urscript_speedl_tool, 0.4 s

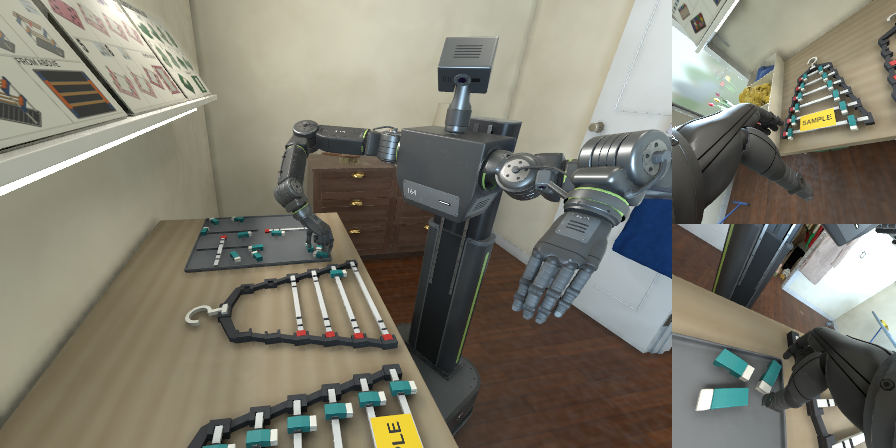R -34 480 853, 0 100 0, 96 0 -28, 37, tips 12 5 105, 12 73 105, 5 37 62, -9 34 55, -18 33 50. L 288 253 341, 0 100 0, 79 0 62, 81, tips 13 10 103, 18 -89 104, 3 -90 105, -11 -90 102, -24 -88 86. Base. Camera 523, 2 42 91, 100 -4 0

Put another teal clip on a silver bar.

speedl(in_tool([0.003, -0.005, 0.028, 0.00, 0.00, 0.00]), a=5) # right
rq_move(137) # right
set_thumb([0.000, 0.000, 0.000]) # right
set_index([0.000, 0.000, 0.000]) # right
set_middle([0.000, 0.000, 0.000]) # right
set_ring([0.000, 0.000, 0.000]) # right
set_little([0.000, 0.000, 0.000]) # right
speedl(in_tool([0.000, 0.000, 0.000, 0.00, 0.00, 0.00]), a=5) # left
rq_move(0) # left
set_thumb([0.000, 0.000, 0.000]) # left
set_index([0.000, 0.000, 0.000]) # left
set_middle([0.000, 0.000, 0.000]) # left
set_ring([0.000, 0.000, 0.000]) # left
set_little([0.000, 0.000, 0.000]) # left
set_base([0.000, 0.000, 0.000])
